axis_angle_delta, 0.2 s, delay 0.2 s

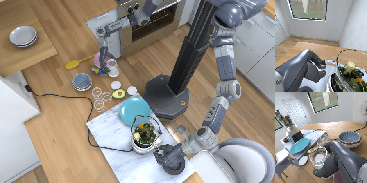R 526 -148 122, -28 77 -57, 94 34 -1, 69, tips 15 6 125, 21 89 126, 3 91 125, -13 89 122, -28 87 109. L 649 489 317, 28 -54 -79, -88 -47 0, 10, tips 14 -30 124, 21 -56 126, 4 -54 125, -12 -49 122, -28 -51 109. Camera 821 534 1210, -27 -35 -90, -83 56 3

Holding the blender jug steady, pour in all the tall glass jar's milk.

right position: 1.5 3.9 8.1; rotation: -0.07 -0.26 -0.96 3.6; gripper: 5.4; thumb: 0.2 3.2 -0.5; index: -0.1 -1.8 -0.1; middle: 0.1 -1.1 -0.1; ring: 0.1 -0.5 0.0; little: 0.0 -0.1 0.0
left position: -0.1 0.0 0.0; gripper: 0.0; thumb: 0.1 -1.3 -0.4; index: 0.0 0.9 -0.3; middle: 0.0 0.2 -0.1; ring: 0.0 0.0 0.0; little: 0.0 0.0 0.0
